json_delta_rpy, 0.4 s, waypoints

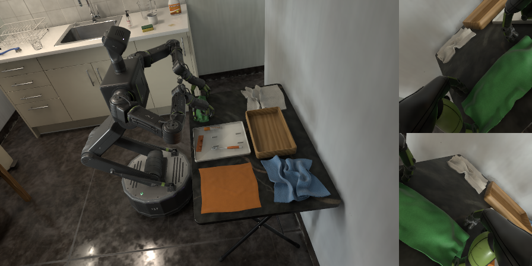R 422 -70 29, 0 -1 -100, 99 11 0, 70, tips 15 4 124, 24 89 125, 6 89 125, -10 41 66, -22 39 59. L 406 141 25, 0 1 -100, -99 14 0, 67, tips 15 -6 124, 24 -88 125, 6 -88 125, -10 -40 66, -21 -39 59. Base. Camera 547 -1335 1029, -10 74 -66, 99 0 -15

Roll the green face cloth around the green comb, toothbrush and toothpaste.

{"right": {"position": {"x": -0.5, "y": 0.3, "z": -14.2}, "thumb": {"thumb_x": 0.1, "thumb_y": 0.3, "thumb_z": -0.1}, "index": {"index_x": -0.1, "index_y": 0.0, "index_z": -0.2}, "middle": {"middle_x": 0.0, "middle_y": 0.2, "middle_z": 0.0}, "ring": {"ring_x": 0.0, "ring_y": 0.0, "ring_z": 0.1}, "little": {"little_x": 0.2, "little_y": 0.0, "little_z": 0.1}}, "left": {"position": {"x": -2.1, "y": 0.0, "z": -9.2}, "rotation": {"roll": 0.0, "pitch": 0.1, "yaw": 0.0}, "thumb": {"thumb_x": 0.1, "thumb_y": 0.2, "thumb_z": 0.0}, "index": {"index_x": 0.0, "index_y": -0.2, "index_z": 0.0}, "middle": {"middle_x": 0.0, "middle_y": -0.2, "middle_z": 0.0}, "ring": {"ring_x": -0.1, "ring_y": 0.1, "ring_z": 0.0}, "little": {"little_x": 0.3, "little_y": 0.0, "little_z": 0.1}}, "base": {"forward": 0.0, "left": 0.1, "turn_left": 0.0}}
